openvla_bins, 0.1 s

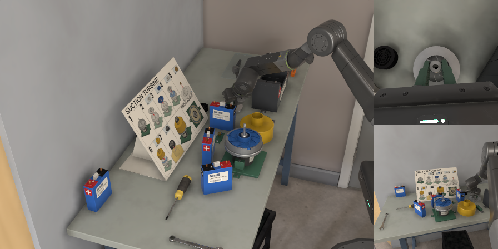R 191 -97 2058, -18 33 93, 94 -21 26, 23. Camera 1129, -3 -82 -57

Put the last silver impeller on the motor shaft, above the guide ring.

128 128 128 128 128 128 29
